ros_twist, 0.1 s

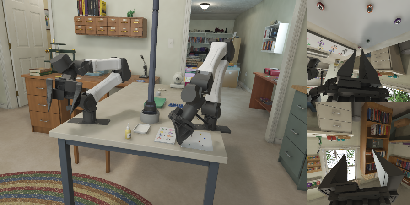R 273 -334 128, 90 18 -39, -27 94 -19, 75. L 251 133 18, 15 -51 -85, 96 30 -1, 14. Camera 975 28 391, -96 -1 -29, -3 100 5

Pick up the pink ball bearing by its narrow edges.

right_twist: {linear: {x: 0.000, y: 0.000, z: 0.000}, angular: {x: 0.00, y: 0.00, z: 0.00}}
right_gripper: {position: 0.075}
left_twist: {linear: {x: -0.002, y: 0.002, z: -0.020}, angular: {x: 0.00, y: 0.00, z: 0.00}}
left_gripper: {position: 0.014}
